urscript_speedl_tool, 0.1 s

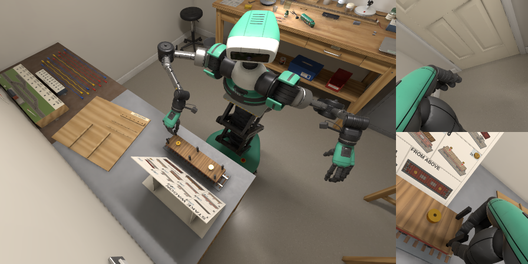R -178 866 572, -1 100 -3, -66 -3 -75, 0, tips 15 37 124, 16 56 125, 7 45 63, -10 43 56, -22 41 51. L 525 797 321, 0 100 1, 26 -1 97, 96, tips 15 12 123, 21 -106 124, 4 -106 125, -13 -107 122, -28 -104 102. Base. Camera 1826, -5 84 55, 100 5 0

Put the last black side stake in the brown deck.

speedl(in_tool([0.000, 0.000, 0.000, 0.00, 0.00, 0.00]), a=5) # right
rq_move(255) # right
set_thumb([0.000, 0.000, 0.000]) # right
set_index([0.000, 0.000, 0.000]) # right
set_middle([0.000, 0.000, 0.000]) # right
set_ring([0.000, 0.000, 0.000]) # right
set_little([0.000, 0.000, 0.000]) # right
speedl(in_tool([0.000, 0.000, 0.000, 0.00, 0.00, 0.00]), a=5) # left
rq_move(0) # left
set_thumb([0.000, 0.000, 0.000]) # left
set_index([0.000, 0.000, 0.000]) # left
set_middle([0.000, 0.000, 0.000]) # left
set_ring([0.000, 0.000, 0.000]) # left
set_little([0.000, 0.000, 0.000]) # left
set_base([0.000, 0.000, 0.00])
